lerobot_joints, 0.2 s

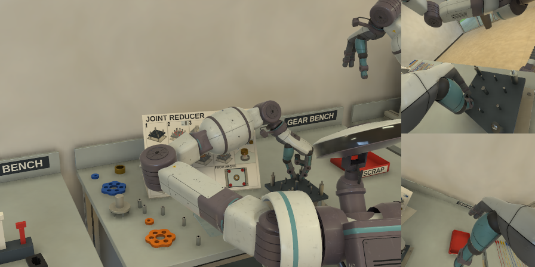R joints 149 41 -56 92 -102 113 -135, 720 -221 459, 0 0 -100, 100 0 0, 119, tips 21 -13 152, 30 130 154, 6 130 155. L joints 128 38 -78 105 121 -72 -44, 641 -21 93, -3 -6 -100, 34 94 -6, 0, tips 22 -44 153, 25 -72 155, 9 -55 80. Torso joints 247. Base. Camera -960 575 959, 91 -14 -39, -14 -99 2
{"right_j1.pos": 148.8, "right_j2.pos": 41.4, "right_j3.pos": -56.0, "right_j4.pos": 92.4, "right_j5.pos": -102.2, "right_j6.pos": 113.1, "right_j7.pos": -135.2, "right_grip.pos": 100, "right_thumb_x.pos": 21.3, "right_thumb_y.pos": -13.5, "right_thumb_z.pos": 151.9, "right_index_x.pos": 30.0, "right_index_y.pos": 129.6, "right_index_z.pos": 153.6, "right_middle_x.pos": 5.7, "right_middle_y.pos": 130.2, "right_middle_z.pos": 154.5, "left_j1.pos": 128.3, "left_j2.pos": 37.7, "left_j3.pos": -78.0, "left_j4.pos": 104.6, "left_j5.pos": 121.3, "left_j6.pos": -72.0, "left_j7.pos": -44.1, "left_grip.pos": 0, "left_thumb_x.pos": 21.7, "left_thumb_y.pos": -44.3, "left_thumb_z.pos": 153.0, "left_index_x.pos": 24.6, "left_index_y.pos": -72.5, "left_index_z.pos": 154.8, "left_middle_x.pos": 8.7, "left_middle_y.pos": -55.3, "left_middle_z.pos": 79.7, "t1.pos": 246.7, "forward.pos": 0.0, "left.pos": 0.0, "turn_left.pos": 0.0}

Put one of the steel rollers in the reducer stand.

{"right_j1.pos": 148.9, "right_j2.pos": 41.3, "right_j3.pos": -56.0, "right_j4.pos": 92.3, "right_j5.pos": -102.2, "right_j6.pos": 113.2, "right_j7.pos": -135.2, "right_grip.pos": 100, "right_thumb_x.pos": 21.3, "right_thumb_y.pos": -13.4, "right_thumb_z.pos": 152.0, "right_index_x.pos": 30.0, "right_index_y.pos": 129.5, "right_index_z.pos": 153.6, "right_middle_x.pos": 5.7, "right_middle_y.pos": 130.2, "right_middle_z.pos": 154.5, "left_j1.pos": 128.8, "left_j2.pos": 38.0, "left_j3.pos": -78.9, "left_j4.pos": 105.0, "left_j5.pos": 121.3, "left_j6.pos": -71.3, "left_j7.pos": -43.7, "left_grip.pos": 0, "left_thumb_x.pos": 21.2, "left_thumb_y.pos": -45.3, "left_thumb_z.pos": 153.0, "left_index_x.pos": 24.6, "left_index_y.pos": -72.0, "left_index_z.pos": 154.8, "left_middle_x.pos": 8.7, "left_middle_y.pos": -55.3, "left_middle_z.pos": 79.9, "t1.pos": 245.8, "forward.pos": -0.1, "left.pos": 0.2, "turn_left.pos": 0.0}
